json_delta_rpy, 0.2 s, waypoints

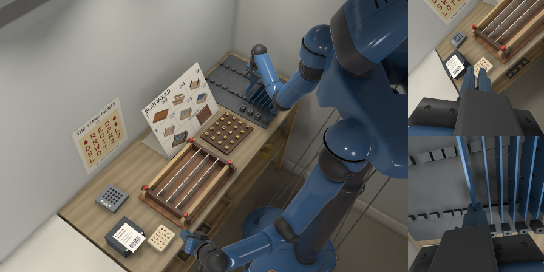R 221 -666 102, 1 -5 -100, -83 56 -4, 3. L 542 290 251, 49 -66 -57, -82 -14 -55, 10. Base. Camera 484 873 1580, 0 -62 -79, -100 -2 2

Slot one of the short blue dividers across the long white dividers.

{"right": {"position": {"x": 11.4, "y": 23.5, "z": 37.0}, "rotation": {"roll": -5.5, "pitch": -1.1, "yaw": 4.2}, "grip": 0.00}, "left": {"position": {"x": -0.3, "y": 0.6, "z": -0.3}}}
